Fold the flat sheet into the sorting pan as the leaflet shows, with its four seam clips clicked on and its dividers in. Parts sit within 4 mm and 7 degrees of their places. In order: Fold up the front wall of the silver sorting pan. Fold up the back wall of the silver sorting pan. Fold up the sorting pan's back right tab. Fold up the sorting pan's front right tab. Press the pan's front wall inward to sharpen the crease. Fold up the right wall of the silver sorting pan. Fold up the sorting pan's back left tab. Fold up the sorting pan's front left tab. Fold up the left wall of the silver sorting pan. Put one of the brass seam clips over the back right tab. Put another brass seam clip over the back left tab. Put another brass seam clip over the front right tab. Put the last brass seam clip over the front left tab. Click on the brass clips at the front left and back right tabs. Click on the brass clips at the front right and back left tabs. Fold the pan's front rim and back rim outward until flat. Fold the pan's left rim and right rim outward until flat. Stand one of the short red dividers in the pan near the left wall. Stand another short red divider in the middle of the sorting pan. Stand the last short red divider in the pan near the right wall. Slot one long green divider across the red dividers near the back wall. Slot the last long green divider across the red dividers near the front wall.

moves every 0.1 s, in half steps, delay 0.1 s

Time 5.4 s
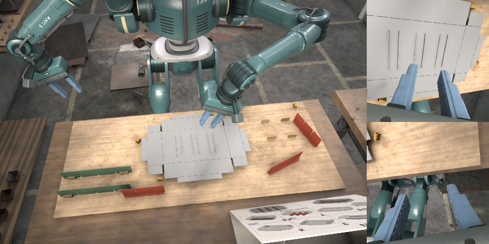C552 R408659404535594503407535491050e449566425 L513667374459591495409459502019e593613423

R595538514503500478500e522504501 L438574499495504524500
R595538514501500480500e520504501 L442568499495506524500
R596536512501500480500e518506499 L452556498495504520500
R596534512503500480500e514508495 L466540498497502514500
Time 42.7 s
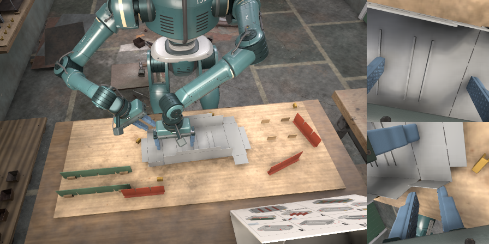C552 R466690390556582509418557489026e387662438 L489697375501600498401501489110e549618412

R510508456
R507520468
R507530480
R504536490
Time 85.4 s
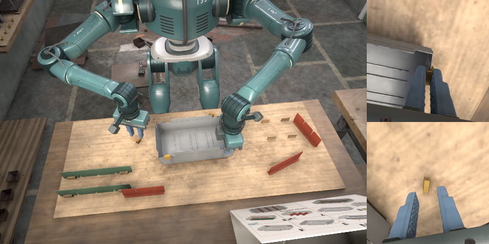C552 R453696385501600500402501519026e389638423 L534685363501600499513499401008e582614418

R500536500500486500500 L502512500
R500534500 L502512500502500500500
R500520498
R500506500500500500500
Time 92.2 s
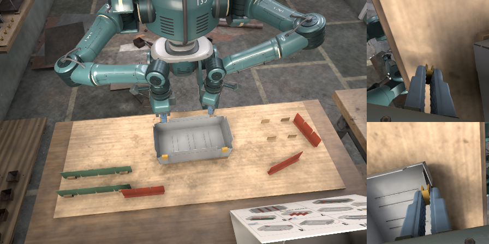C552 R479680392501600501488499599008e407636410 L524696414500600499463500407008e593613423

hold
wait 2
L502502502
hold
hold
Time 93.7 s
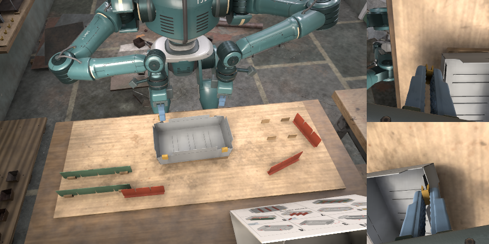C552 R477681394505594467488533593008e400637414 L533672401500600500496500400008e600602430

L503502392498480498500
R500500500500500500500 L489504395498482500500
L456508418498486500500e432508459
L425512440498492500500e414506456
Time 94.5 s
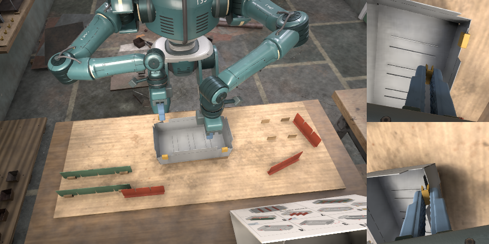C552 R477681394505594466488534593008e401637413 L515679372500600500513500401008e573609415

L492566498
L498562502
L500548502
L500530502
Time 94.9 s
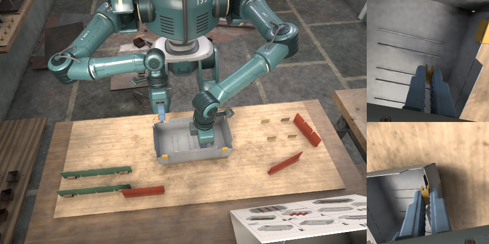C552 R478681394505594466488534593008e401637414 L514692371500600500513500401008e571616414

L502522502
L502518502
L502514502
R500502498
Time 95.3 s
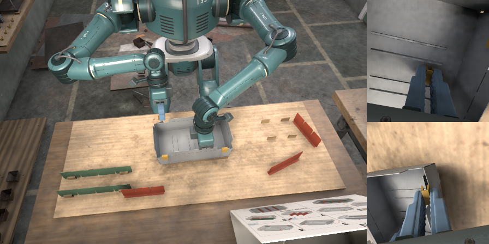C552 R477681394505594466488534593008e401637414 L514695371500600499513499401008e571618414

hold
hold
R500506500
R500510500
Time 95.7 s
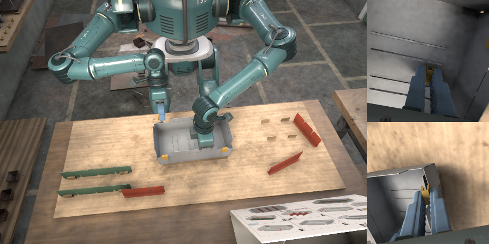C552 R477681394505594466488534593008e401637414 L514695371500600499513499401008e571618414

R500510500
R500510498
R500508496
R500502494
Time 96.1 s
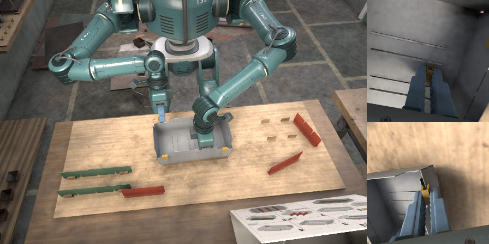C552 R477683394505594466488534593008e400638414 L514695371500600499513499401008e571618414

R502500492
R502500492
hold
R500500496
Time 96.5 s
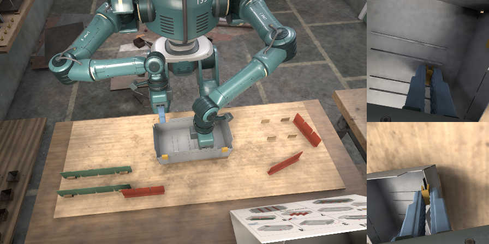C552 R478683393505594466488534593008e401638414 L514695371500600499513499401008e571618414

hold
hold
hold
R500506498512500503500
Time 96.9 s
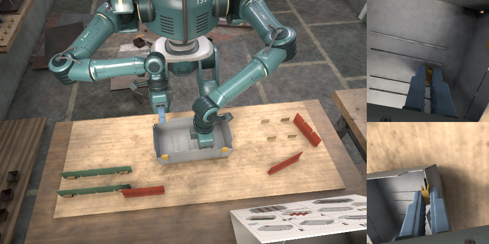C552 R478683393505594466488534593008e401638414 L514695371500600499513499401008e571618414

R500510498526500505500
R500508498532500505500
R500508498532500505500
R500508498526500503500
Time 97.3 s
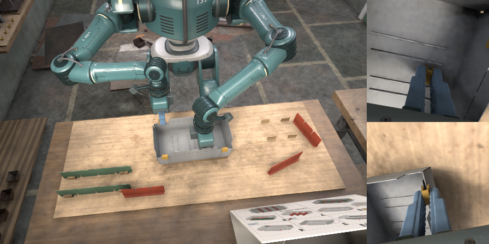C552 R478685392501599488487512598008e404638412 L514695371500600499513499401008e571618414

R500512498520500503500
R500514500514500503500
R500514500508500500500
R498510500504500500500
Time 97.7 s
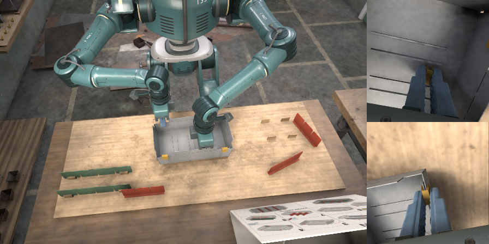C552 R478687392501600499487501599008e406639411 L514695371500600499513499401008e571618414

hold
hold
R496508500
R496506500502500502514
hold
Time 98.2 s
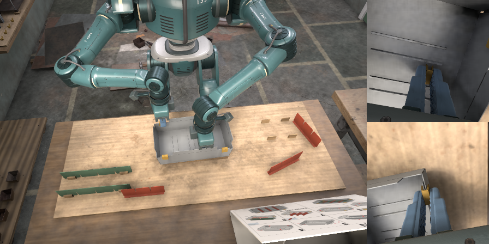C552 R478687392501600499487501599008e406639411 L514695371500600499513499401008e571618414

R496504498
R498500498
L502512502
L504496500
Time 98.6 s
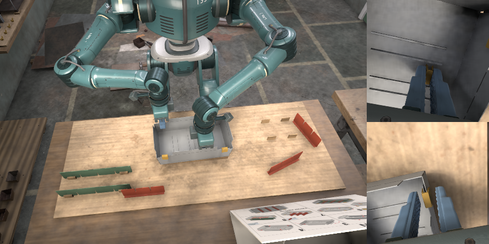C552 R477687392500600500487500599022e405639411 L514695371500600499513499401008e571618414

R500498498 L506476500
R500478500 L514448501
R496456498500500500478 L522432505
R482442489 L527434517
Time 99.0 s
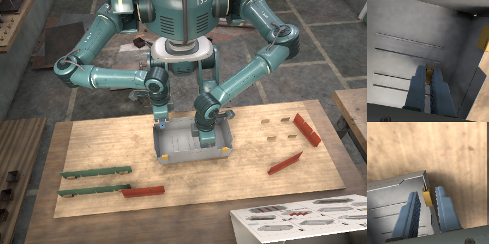C552 R477684392500600500487500599022e405636411 L516688372500600499513499401008e575612416

R465440478 L529444531
R446454463 L528464553e547464524
R428474455 L525486571
R422490450 L522498579
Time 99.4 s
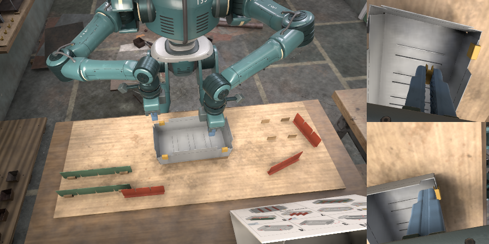C552 R470673387500600500487500599000e401632412 L522678379500600499513499401008e583606419

R420498448 L522500577
R420500448 L519500565
R424500450 L514500549
R440500459 L507502526
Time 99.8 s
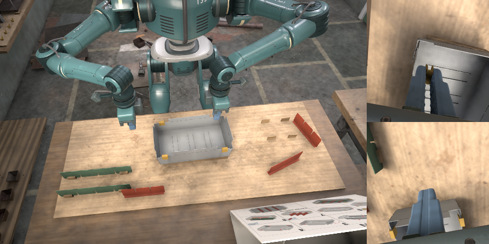C552 R450672375500600500486500599000e390630419 L527677396500600499513499401008e594603426

R457500472
R477500485
hold
hold
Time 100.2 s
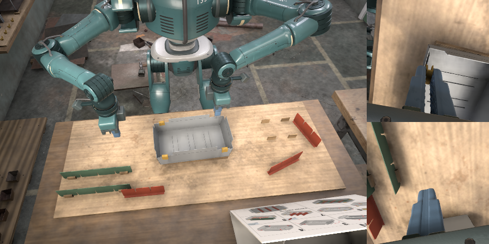C552 R442672370500600500486500599000e389629421 L527678398500600500513500401008e594603426

hold
L500514502
L500526506500498500500
L500526504
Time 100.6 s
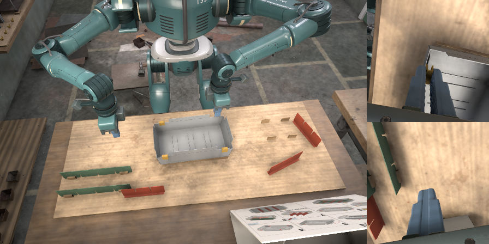C552 R442672370500600500486500599000e389629421 L527681399500600500513500401008e594605425

L500520500
L500518500
L500518500
L500518498
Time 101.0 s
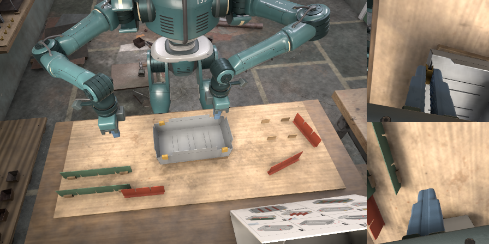C552 R442672370500600500486500599000e389629421 L527685399500600500514500401008e594607425

L500516498
L502514500
hold
hold
hold
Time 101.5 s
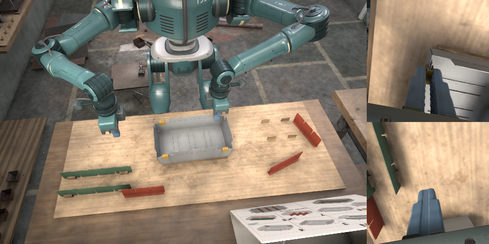C552 R442672370500600500486500599000e389629421 L527685399500600499514499401008e594607425

R522504491 L502508500
R549506484 L502504500502500500514
R569508477 L502502500e496494500
R579508474 L500500500500500500500
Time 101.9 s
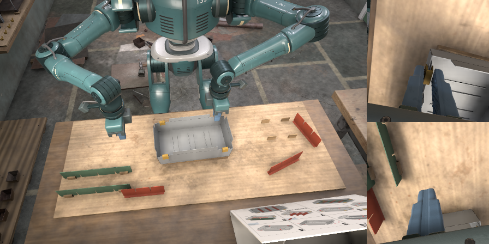C552 R451673367500600500487500599000e396630415 L527686398500600500514500401021e594607425

R585508474
R587508472 L500496500
R585508472 L502480500
R581508474 L502460500500500500478
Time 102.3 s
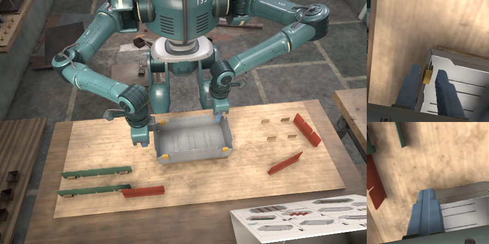C552 R470675361500600501487499599000e413630407 L527684398500600500514500401022e594605425

R567508481 L500454500
R547506486 L500458500
R522502491 L500476500
hold
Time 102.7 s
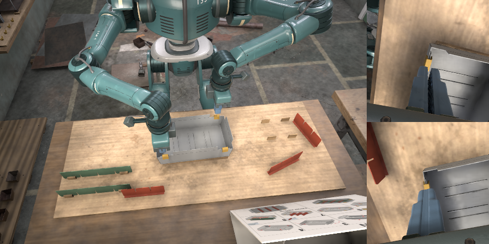C552 R481676357500600500487500599000e423630403 L527675399500600500514500401000e595602427

R502500500
hold
R500500500
hold
L500500500
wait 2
R502516500 L502518500
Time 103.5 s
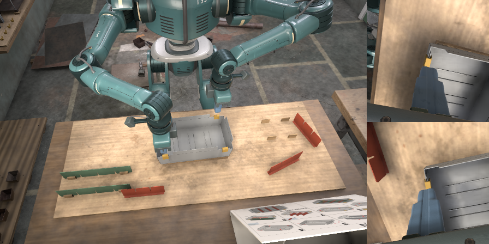C552 R481676357500600500487500599000e423630403 L527675399500600500514500401000e595602427

R502532500500502500500 L502534502500502500500
R502536498 L502536502
R502528498 L502530502
R500522500 L502522500
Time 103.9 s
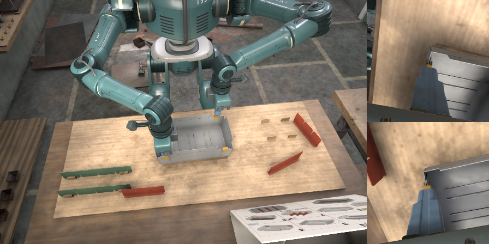C552 R481682357500600500487500599000e424633404 L528682399500600500513500401000e595605426

R500518502 L502518502
R498520502502502500500 L504524502
R496526502 L504532502
R496534502 L506538504
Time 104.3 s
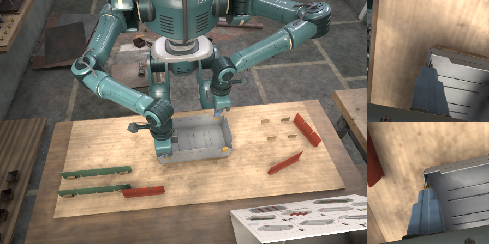C552 R482683357501600499488501599000e423634404 L528682399500600498513498401000e595606426

R496538502 L506542504
R496540502504500502500 L506544504
hold
hold
